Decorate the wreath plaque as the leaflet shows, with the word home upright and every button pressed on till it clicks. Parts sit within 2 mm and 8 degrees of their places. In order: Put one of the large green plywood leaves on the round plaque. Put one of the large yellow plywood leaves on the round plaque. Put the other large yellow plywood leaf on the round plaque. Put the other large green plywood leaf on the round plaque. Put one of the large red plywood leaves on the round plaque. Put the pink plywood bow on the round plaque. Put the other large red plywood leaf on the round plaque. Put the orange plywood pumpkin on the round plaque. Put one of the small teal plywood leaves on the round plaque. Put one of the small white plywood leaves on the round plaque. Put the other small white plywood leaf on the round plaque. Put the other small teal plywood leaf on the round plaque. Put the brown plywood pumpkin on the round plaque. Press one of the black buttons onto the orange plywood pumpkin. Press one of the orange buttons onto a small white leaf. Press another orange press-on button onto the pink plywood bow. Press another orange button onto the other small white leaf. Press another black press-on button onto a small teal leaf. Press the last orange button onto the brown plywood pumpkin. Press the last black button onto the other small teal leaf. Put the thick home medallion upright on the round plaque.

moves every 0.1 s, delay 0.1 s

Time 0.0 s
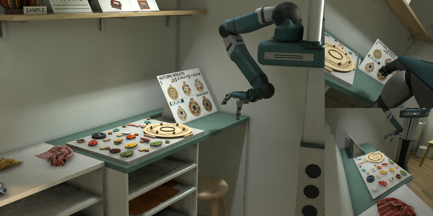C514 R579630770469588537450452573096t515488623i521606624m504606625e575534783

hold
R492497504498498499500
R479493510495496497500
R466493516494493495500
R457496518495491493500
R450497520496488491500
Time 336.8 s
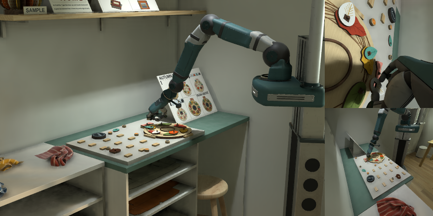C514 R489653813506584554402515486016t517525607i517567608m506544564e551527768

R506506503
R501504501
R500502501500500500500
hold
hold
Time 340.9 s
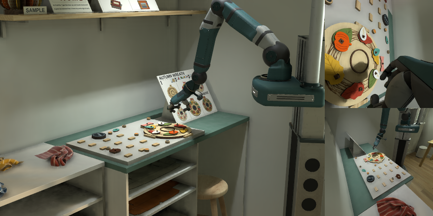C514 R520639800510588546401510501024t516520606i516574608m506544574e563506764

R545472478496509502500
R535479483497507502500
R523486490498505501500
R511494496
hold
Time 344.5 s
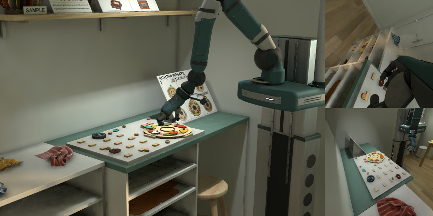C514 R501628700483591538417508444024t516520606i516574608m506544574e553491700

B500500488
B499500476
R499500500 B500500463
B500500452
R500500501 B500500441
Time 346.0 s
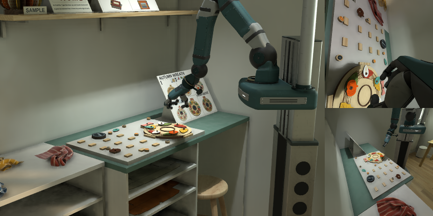C514 R515628769508591541400507502024t516520606i516574608m506544574e556490738

B500500455
R500500500 B500500467
B500500479
R499500499
hold
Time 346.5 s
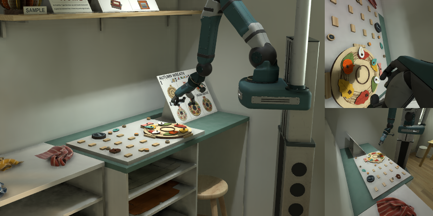C514 R523628781513591540401507514024t516520606i516574608m506544574e560491747

hold
hold
hold
R493502502499500500500
R483505504499500501500
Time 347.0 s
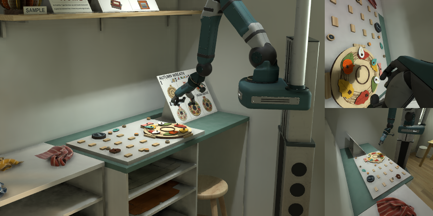C514 R522628781513591540401507515024t516520606i516574608m506544574e560491747

R468510507498500502500
R456513510497500502500
R448515511496500502500
R446516512496501503500
R445516512496502503500
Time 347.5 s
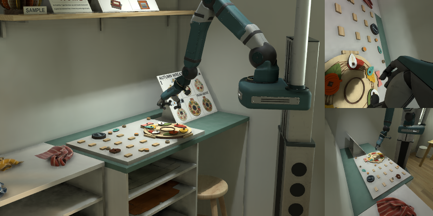C514 R502634785510593535401506514024t516520606i516574608m506544574e552498749

R444516512496502503500
R443516511496502503500
R444516511496502503500
R444516511496502503500
R444516511496503503500
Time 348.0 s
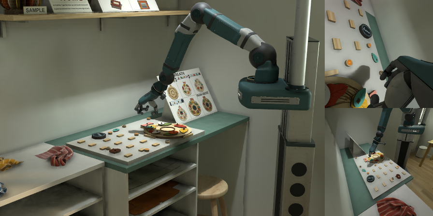C514 R473643791508596527402503518024t516520606i516574608m506544574e539514751

R444517511496503503500
R444517511496503503500
R446516511497503503500
R450514511497503503500
R462511508498503502500
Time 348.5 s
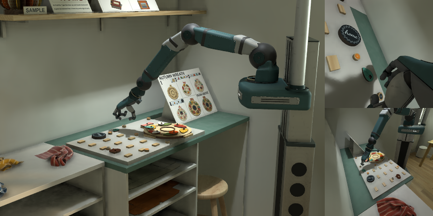C514 R448651796506598520403502523024t516520606i516574608m506544574e529537752

R475507505498502502500
R488503502
hold
hold
hold
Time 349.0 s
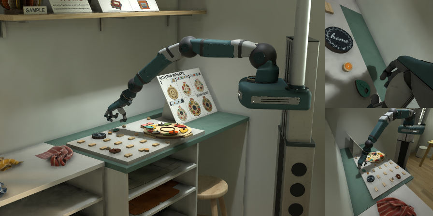C514 R436654798505599516403500526024t516520606i516574608m506544574e526551752

R499510500
R499519500
R499525499
R499523500
R500517500
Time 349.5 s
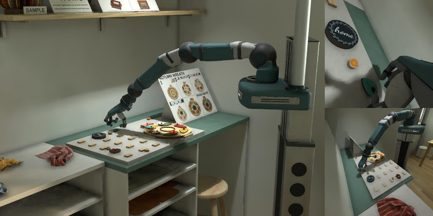C514 R435662798505599516403500525024t516520606i516574608m506544574e526558752

R500509500
R500504500
hold
hold
Rt501504500i501495500
hold
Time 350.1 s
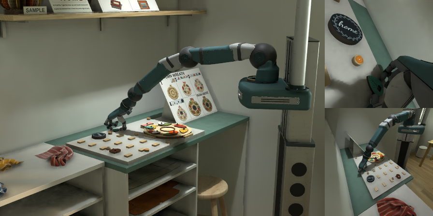C514 R435665798504599517403500526024t516520606i516574607m506544574e526563752

Rt501505500
Ri500495500
Rt500502500
Rt499500500i500498500
Rt499499500
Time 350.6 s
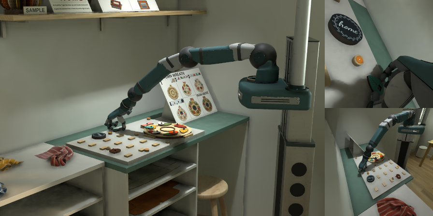C514 R435665798504599517403500525016t517525606i517569607m506544574e526563752

Rt500501499i500497499m500500497
R501500500
R500498500t501503499i501496499m500500497
R500494500m500500497
R500490500t500503499m500500497
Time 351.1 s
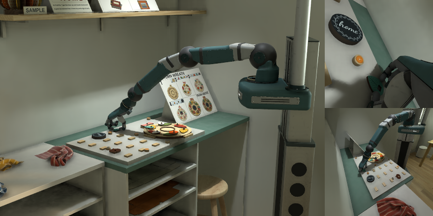C514 R435665798504599517403500525015t517525606i517567607m506544571e526563752

R500487500i500496499m500500497
R500486500t500503499m500500497
R500490500m500500497
hold
hold
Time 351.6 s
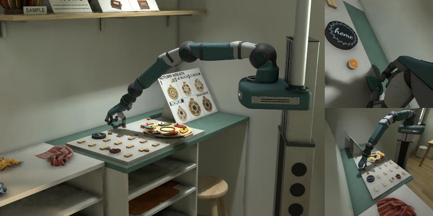C514 R435659798504599517403500525015t517526606i517567608m506544566e526557752

hold
R501492500
R503484501498503500500
R512480503490513499500
R522483505481525498500
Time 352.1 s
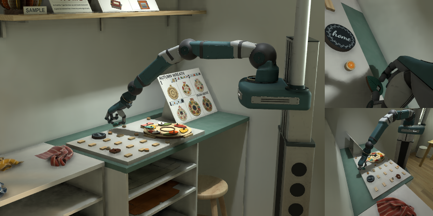C514 R436656798504599516404500527015t517526606i517567608m506544565e526553752

R529490507476534497500
R532497507476538496500
R534500508477540495500
R535500507478541495500
R535500507480542494500
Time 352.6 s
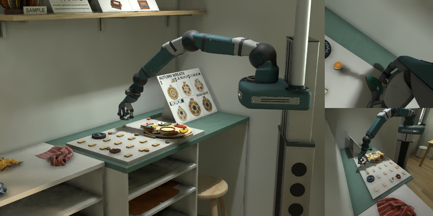C514 R450652800506596473434524571015t517526606i517567608m506544565e530544757

R535501507482542493500
R535501507483542492500
R536501506485543491500
R537501505486543490500
R536501504488543488500
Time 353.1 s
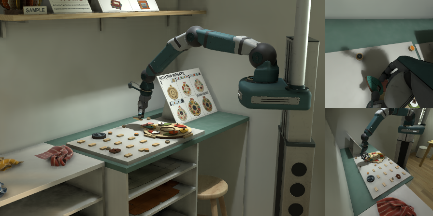C514 R467652802485583447503554584015t517526606i517567608m506544565e535540763

R535500503489543487500
R535500503491543486500
R535500502492543484500
R535500502494543482500
R534500501495542481500
